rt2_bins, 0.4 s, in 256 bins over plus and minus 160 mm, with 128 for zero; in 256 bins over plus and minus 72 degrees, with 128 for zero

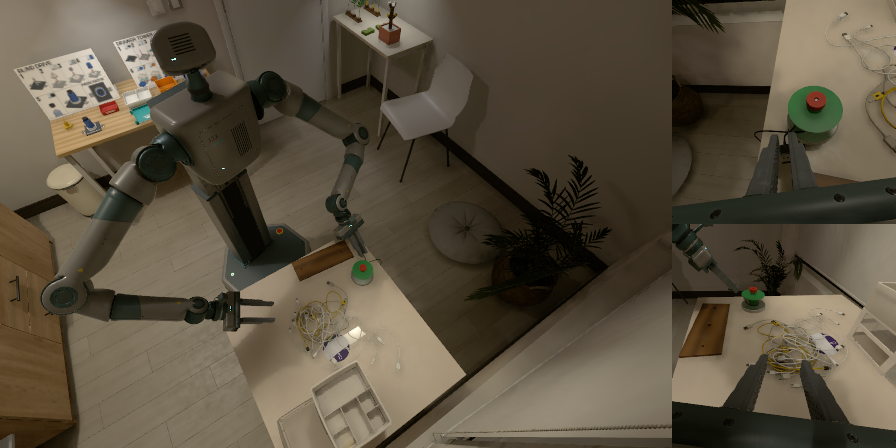R 508 -284 139, 55 65 -52, 76 -65 0, 50. L 599 167 64, 62 -6 -79, -11 -99 0, 14. Base. Camera 956 -408 1290, -37 42 -83, 77 64 -2

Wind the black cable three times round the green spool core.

0 128 128 128 128 128 128 155 128 128 128 128 128 128 255 128 128 128
